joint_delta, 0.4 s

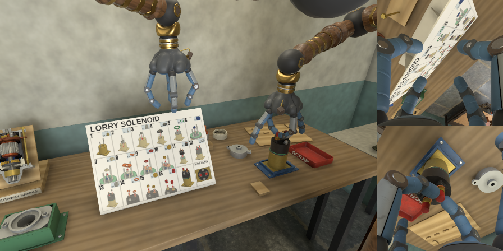R joints 26 82 -115 130 -113 77 -71, 406 -9 159, 0 0 -100, 100 -1 0, 10, tips 0 -15 162, 116 0 177, 0 15 162, -116 0 177. L joints 78 98 -99 129 -90 78 -49, 505 384 319, 0 0 -100, -17 -99 0, 83, tips 0 51 179, 52 0 179, 0 -51 178, -52 0 179. Torso joints 456. Base. Camera -191 553 569, 86 -28 -43, -32 -95 -3

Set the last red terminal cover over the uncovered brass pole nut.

R500500500500500500500505t500496500i500500500m499503499r500500500 L500500500500500500500501i499500500m500500500r500500500 B500500500
